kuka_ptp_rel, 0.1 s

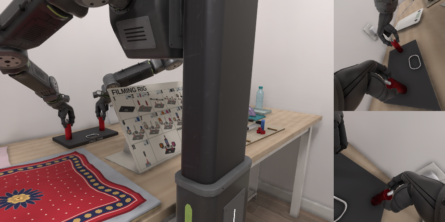R joints 60 25 -92 75 27 -56 80, 595 -109 82, -1 1 -100, 99 -11 -1, 21, tips 11 22 105, 20 56 105, 5 55 104, -8 34 48, -18 34 44. L joints 65 23 -97 62 90 -30 -24, 588 64 83, -1 2 -100, -55 83 2, 21, tips 13 -23 104, 20 -57 105, 5 -57 105, -8 -33 49, -18 -35 44. Torso joints 842. Base. Camera -361 460 356, 66 -72 -22, -74 -67 1

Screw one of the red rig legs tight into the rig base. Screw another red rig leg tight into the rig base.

R: PTP_REL {A1 0.14, A2 -1.49, A3 -0.02, A4 -1.44, A5 0.12, A6 -2.94, A7 3.64}
R: GRIP(5.9)
R: SET_thumb({thumb_x -1.8, thumb_y -3.5, thumb_z 1.1})
R: SET_index({index_x 0.4, index_y 1.7, index_z 0.6})
L: PTP_REL {A1 -0.04, A2 -1.66, A3 1.43, A4 -3.63, A5 2.37, A6 -3.88, A7 -7.19}
L: GRIP(5.9)
L: SET_thumb({thumb_x -0.2, thumb_y 2.6, thumb_z 0.9})
L: SET_index({index_x 0.6, index_y -2.8, index_z 0.7})
L: SET_middle({middle_x -0.2, middle_y -2.7, middle_z 1.2})
L: SET_ring({ring_x 0.0, ring_y -1.0, ring_z -0.3})
